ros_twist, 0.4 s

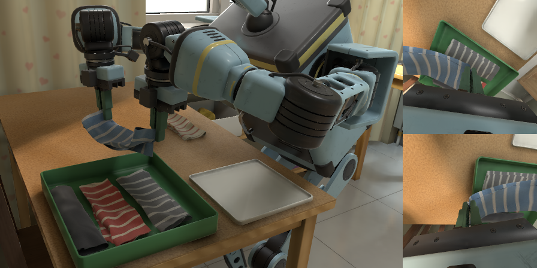R 529 -119 152, -1 9 -100, -20 98 9, 5. L 490 53 154, 1 -7 -100, -21 98 -7, 3. Base. Camera 925 729 506, -58 -71 -40, -78 62 5

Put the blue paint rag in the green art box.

right_twist: {linear: {x: 0.037, y: 0.057, z: -0.002}, angular: {x: 0.01, y: 0.00, z: -0.23}}
right_gripper: {position: 0.004}
left_twist: {linear: {x: 0.076, y: 0.063, z: -0.002}, angular: {x: 0.01, y: 0.00, z: -0.23}}
left_gripper: {position: 0.000}
cmd_vel: {linear: {x: 0.000, y: 0.000}, angular: {z: 0.000}}
